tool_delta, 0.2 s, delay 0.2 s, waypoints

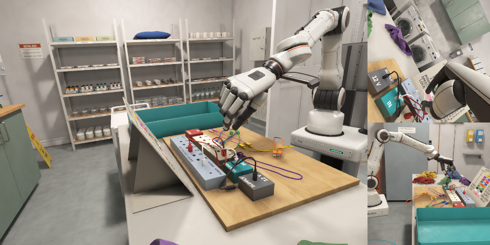R 141 199 605, -39 89 21, -78 -20 -59, 10, tips 21 44 177, 22 89 178, 9 62 106, -14 57 94, -30 55 84. Base. Camera 388, -2 29 96, 100 6 0

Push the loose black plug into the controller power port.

R511521492521503544499t500501500i500500500m500500499r500500500l500500500 B500500500
